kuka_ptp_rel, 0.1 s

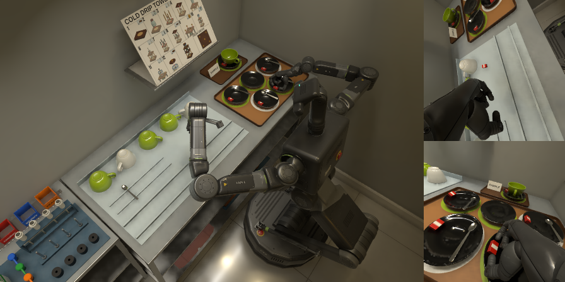R joints 115 99 -106 117 -82 45 -157, 441 -372 21, 0 44 -90, 100 0 0, 21, tips 17 22 107, 17 72 108, 6 43 74, -10 41 66, -21 39 60. L joints 119 56 -82 102 97 -95 -23, 494 286 157, 1 49 -87, -39 80 44, 13, tips 17 -27 107, 17 -67 108, 6 -43 74, -10 -40 66, -21 -39 60. Torso joints 149. Base. Camera -78 857 1284, 37 -45 -81, -77 -63 0

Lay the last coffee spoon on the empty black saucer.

R: PTP_REL {A1 0.24, A2 0.09, A3 0.59, A4 0.03, A5 0.27, A6 0.76, A7 0.08}
R: SET_ring({ring_x 0.0, ring_y -1.0, ring_z -0.2})
L: GRIP(13.2)
